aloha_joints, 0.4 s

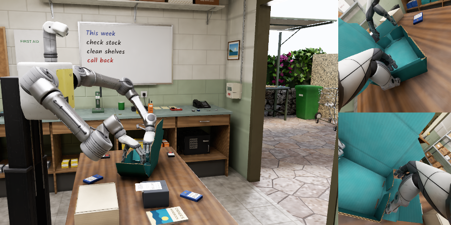R joints 45 21 -87 117 9 -109 114, 466 13 98, 1 0 -100, 96 -28 1, 101, tips 9 -7 134, 25 109 135, 7 110 136, -11 110 132. L joints 57 63 -101 86 -39 31 81, 513 249 48, -1 0 -100, -1 100 0, 33, tips 16 -33 133, 25 -82 135, 7 -82 135, -11 -82 131. Torso joints 865. Base. Camera 689 -1428 619, -2 98 -17, 100 2 0
[0.989, 1.100, -1.764, 1.509, -0.672, 0.549, 1.409, 0.32, 0.016, -0.033, 0.133, 0.025, -0.082, 0.135, 0.007, -0.082, 0.135, -0.011, -0.082, 0.131, 0.782, 0.368, -1.516, 2.044, 0.165, -1.903, 1.986, 0.97, 0.009, -0.007, 0.134, 0.025, 0.109, 0.135, 0.007, 0.110, 0.136, -0.011, 0.110, 0.132, 0.865, 0.000, 0.000, 0.000]

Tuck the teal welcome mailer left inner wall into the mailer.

[0.990, 1.100, -1.765, 1.510, -0.673, 0.549, 1.412, 0.17, 0.017, -0.036, 0.132, 0.025, -0.082, 0.135, 0.007, -0.080, 0.134, -0.011, -0.081, 0.131, 0.770, 0.370, -1.508, 2.012, 0.173, -1.878, 1.985, 0.71, 0.012, 0.005, 0.134, 0.025, 0.094, 0.135, 0.007, 0.095, 0.135, -0.011, 0.095, 0.132, 0.865, 0.000, 0.000, 0.000]
